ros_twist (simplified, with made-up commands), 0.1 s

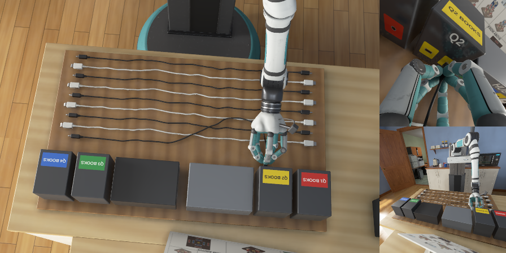R 718 239 58, 87 0 -49, -15 -95 -27, 9, tips 0 -13 143, 12 -4 142, 7 10 142, -7 10 142, -11 -3 141. Base. Camera 1075 31 1412, -31 -2 -95, -7 100 0

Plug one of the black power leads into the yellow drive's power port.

twist: {linear: {x: 0.000, y: 0.000, z: 0.000}, angular: {x: 0.00, y: 0.00, z: 0.00}}
gripper: {position: 0.012}
thumb: {thumb_x: 0.000, thumb_y: -0.152, thumb_z: 0.080}
index: {index_x: 0.188, index_y: -0.070, index_z: 0.120}
middle: {middle_x: 0.126, middle_y: 0.172, middle_z: 0.122}
ring: {ring_x: -0.124, ring_y: 0.174, ring_z: 0.126}
little: {little_x: -0.186, little_y: -0.054, little_z: 0.123}
cmd_vel: {linear: {x: 0.000, y: 0.000}, angular: {z: 0.00}}
